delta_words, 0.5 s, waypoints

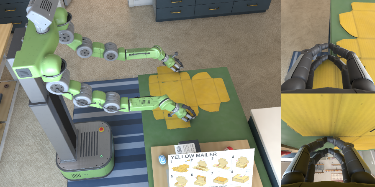R 250 1524 1034, 71 70 6, -9 0 100, 0, tips 18 -7 146, 18 4 146, -18 5 146, -18 -5 146. L 212 1526 1467, 71 70 5, 8 -1 -100, 0, tips 18 7 146, 18 -6 146, -18 -7 146, -18 6 146. Base. Camera 2350, -4 78 63, 100 5 0

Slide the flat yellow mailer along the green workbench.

R right 1 down 4 near 1 tipaway 0t500516492i500478487m500476487r500524487 L right 1 down 3 near 1 tipaway 0 open 1t500498499i500503498m500503498r500497499 B501499500
